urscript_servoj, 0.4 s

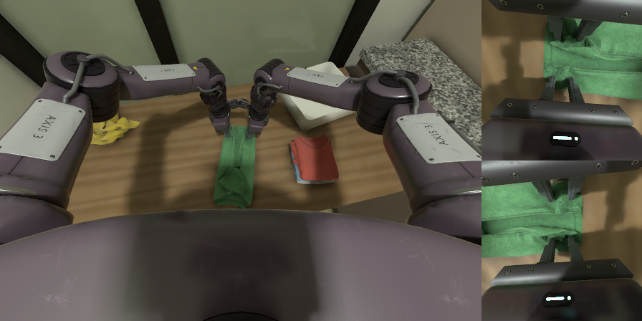R joints 76 12 -104 58 -61 3 50, 556 -36 17, 1 17 -99, 100 -5 0, 25. L joints 82 10 -118 58 -53 14 50, 566 51 16, -1 -18 -98, -100 6 0, 25. Torso joints 762. Base. Head 0 64. Camera 117 0 672, 43 0 -90, 0 -100 0
servoj([1.3198, 0.2044, -1.8097, 1.0111, -1.0658, 0.0484, 0.8765]) # right
rq_move(197) # right
servoj([1.4306, 0.1778, -2.0555, 1.0129, -0.9199, 0.2481, 0.8764]) # left
rq_move(197) # left
set_torso([0.762])
set_base([0.000, 0.000, 0.0000])
set_head([0.0015, 1.1179])

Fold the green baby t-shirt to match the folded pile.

servoj([1.3139, 0.2046, -1.8116, 1.0120, -1.0608, 0.0455, 0.8767]) # right
rq_move(206) # right
servoj([1.4276, 0.1730, -2.0594, 1.0098, -0.9227, 0.2437, 0.8781]) # left
rq_move(206) # left
set_base([0.000, 0.000, -0.0005])
